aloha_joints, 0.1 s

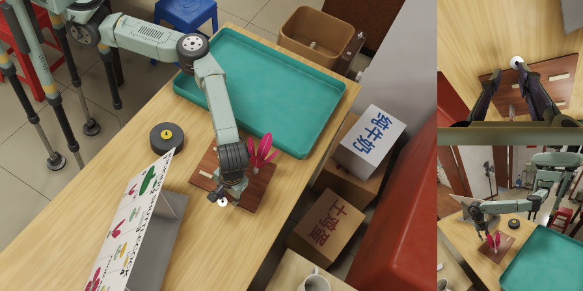R joints -14 96 94 61 88 92 53, 864 -162 48, 3 8 -100, -99 16 -2, 34. Torso joints 617. Base. Camera 1041 -661 1115, -24 50 -84, 84 53 8
[-0.248, 1.674, 1.635, 1.061, 1.532, 1.602, 0.922, 0.28, 0.617, 0.000, 0.000, 0.000]

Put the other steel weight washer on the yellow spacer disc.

[-0.263, 1.667, 1.615, 1.078, 1.501, 1.592, 0.621, 0.33, 0.617, 0.000, 0.000, 0.000]
